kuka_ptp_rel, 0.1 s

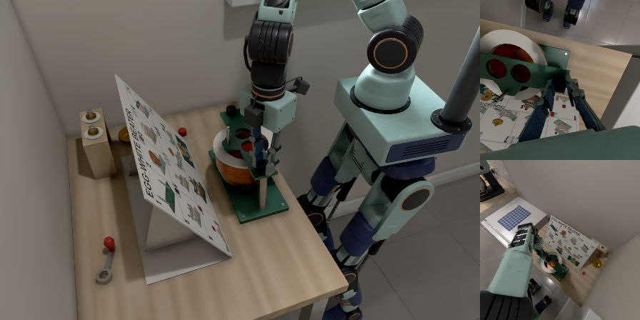R joints 42 35 78 125 -43 55 28, 377 137 169, 0 0 -100, -55 84 0, 24. Torso joints 423. Base. Camera 574 720 758, -17 -70 -69, -97 24 0

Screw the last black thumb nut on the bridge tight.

PTP_REL {A1 -1.42, A2 -2.04, A3 -2.34, A4 -0.18, A5 2.46, A6 -1.09, A7 9.19}
GRIP(0.0)
